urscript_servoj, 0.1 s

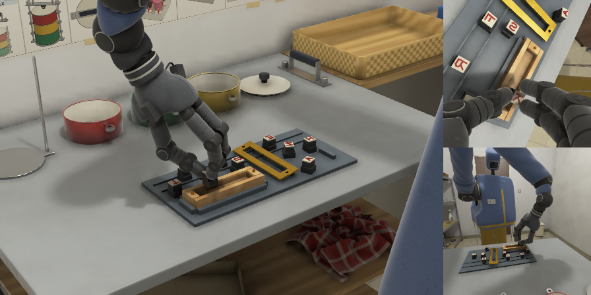R joints 125 1 -128 109 -61 47 -10, 558 19 892, -36 -30 -88, -88 -21 43, 8, tips 0 -17 177, 15 12 177, -15 14 178. Torso joints 569. Camera -166 803 1465, 59 -67 -45, -76 -65 -2
servoj([2.1810, 0.0113, -2.2321, 1.9045, -1.0702, 0.8153, -0.1752])
rq_move(242)
set_thumb([0.000, -0.017, 0.177])
set_index([0.015, 0.012, 0.177])
set_middle([-0.015, 0.014, 0.178])
set_torso([0.569])

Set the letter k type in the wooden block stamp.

servoj([2.1855, 0.0113, -2.2264, 1.9185, -1.0690, 0.7901, -0.1580])
rq_move(255)
set_thumb([0.000, -0.015, 0.176])
set_index([0.015, 0.013, 0.177])
set_middle([-0.015, 0.010, 0.176])
